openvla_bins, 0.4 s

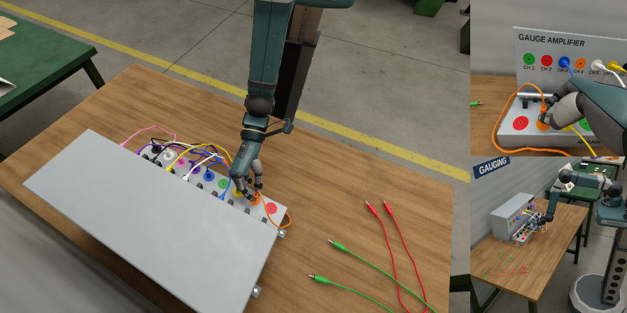R 49 99 589, 31 88 35, -77 45 -46, 2, tips 15 35 124, 16 58 125, 6 45 62. Camera 1447, -1 -55 -83

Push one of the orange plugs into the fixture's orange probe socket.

130 127 129 128 128 128 0 128 128 128 128 128 128 128 128 128
